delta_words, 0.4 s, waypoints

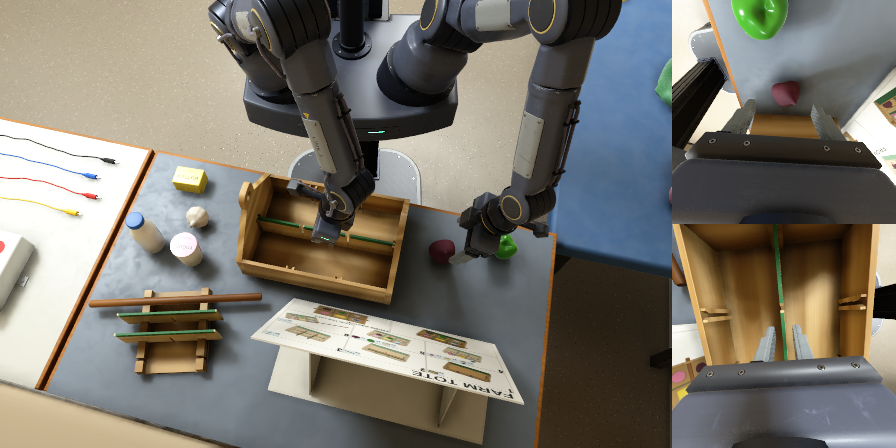R -69 1030 478, -31 95 7, 22 0 97, 24. L 221 1008 445, -33 94 10, -27 1 -96, 81. Base. Camera 1892, -3 90 43, 100 3 0

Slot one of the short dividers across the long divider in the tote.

R left 10 up 50 near 10 tipaway 0 open 4 L near 1 B499500500
